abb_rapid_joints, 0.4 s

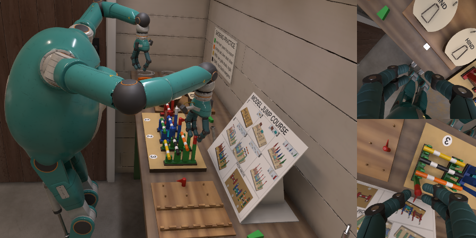R joints 77 73 -58 96 95 -93 -74, 479 -312 141, -1 5 -100, -41 91 5, 19, tips 0 -18 146, 12 19 146, -12 16 147. L joints 88 103 -68 131 -72 86 4, 316 332 189, 1 0 -100, 70 -72 1, 28, tips 0 23 145, 12 -22 146, -12 -22 147. Torso joints 480. Base. Camera 203 -1318 685, 18 89 -42, 98 -16 9
T_ROB_R: MoveAbsJ [76.8,73.2,-57.8,95.5,95.2,-93.0,-74.3], vmax, fine, tool0;
T_ROB_R: g_MoveTo 18.7;
T_ROB_R: Set_thumb [0.0,-18.3,146.1];
T_ROB_R: Set_index [11.5,18.6,146.4];
T_ROB_R: Set_middle [-11.5,16.3,146.8];
T_ROB_L: MoveAbsJ [88.0,102.8,-68.3,131.4,-72.4,85.7,3.7], vmax, fine, tool0;
T_ROB_L: g_MoveTo 27.9;
T_ROB_L: Set_thumb [0.0,23.3,145.2];
T_ROB_L: Set_index [11.5,-21.8,146.4];
T_ROB_L: Set_middle [-11.5,-21.6,146.6];
Set_torso [480.0];
Set_base [0.0,0.0,0.0];

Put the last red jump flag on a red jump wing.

T_ROB_R: MoveAbsJ [76.6,79.9,-56.8,102.2,98.4,-93.6,-46.2], vmax, fine, tool0;
T_ROB_R: g_MoveTo 26.5;
T_ROB_R: Set_thumb [0.0,-22.9,146.0];
T_ROB_R: Set_index [11.5,20.7,146.4];
T_ROB_R: Set_middle [-11.5,21.6,146.8];
T_ROB_L: MoveAbsJ [87.8,102.6,-68.4,131.3,-72.5,85.6,3.6], vmax, fine, tool0;
T_ROB_L: g_MoveTo 28.1;
T_ROB_L: Set_thumb [0.0,24.1,145.2];
T_ROB_L: Set_index [11.5,-21.9,146.4];
T_ROB_L: Set_middle [-11.5,-21.7,146.5];
Set_base [0.1,0.0,0.0];
